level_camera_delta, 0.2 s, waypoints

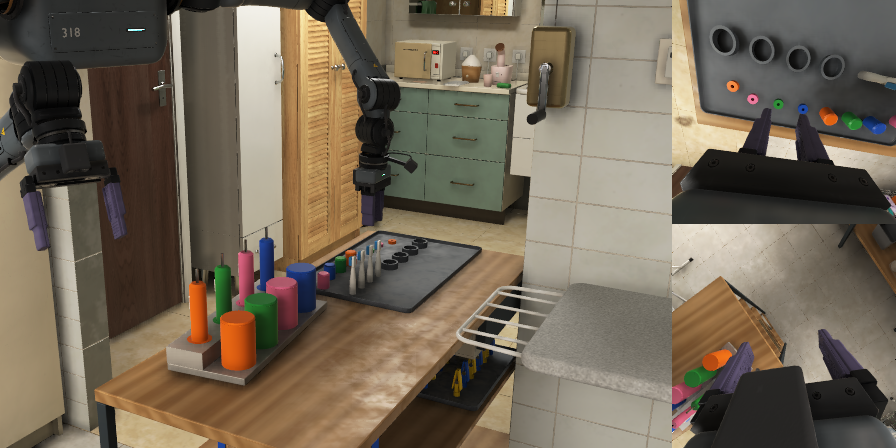R -338 325 1016, 25 89 -38, -80 -3 -60, 94. L 89 526 1787, 0 100 0, -45 0 -89, 36. Camera 619, 0 29 96, 100 -1 0

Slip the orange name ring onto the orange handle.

R500500500 L528518541500501500500
